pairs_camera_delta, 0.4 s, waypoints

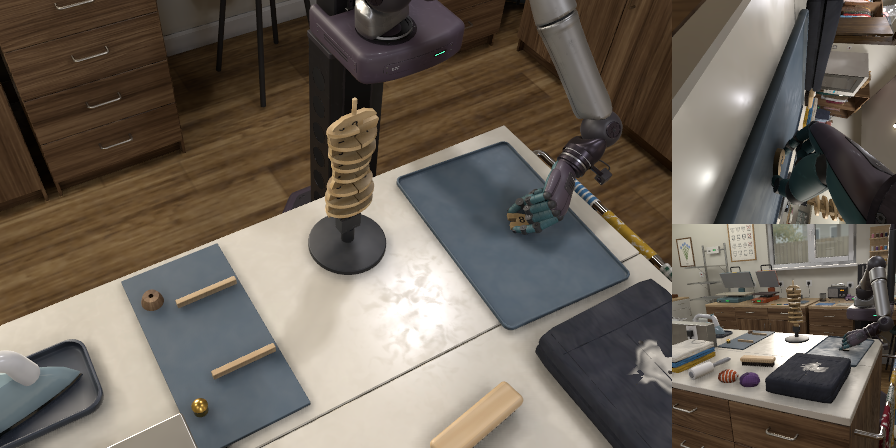R 357 -11 1418, -82 39 42, 2 75 -66, 18, tips 13 26 124, 14 73 125, 6 44 64, -10 41 57, -21 40 52. Base. Camera 1950, 1 -66 -75

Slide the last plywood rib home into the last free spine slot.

position x=+2 y=-41 z=-34 rotation rx=+0.0 ry=-3.1 rz=-2.9 grip=-14 thumb thumb_x=+2 thumb_y=+5 thumb_z=-1 index index_x=+2 index_y=-6 index_z=-1 middle middle_x=+0 middle_y=+1 middle_z=-2 ring ring_x=-1 ring_y=+2 ring_z=-1 little little_x=+0 little_y=+1 little_z=-1 | base forward=+0 left=+0 turn_left=+0.0
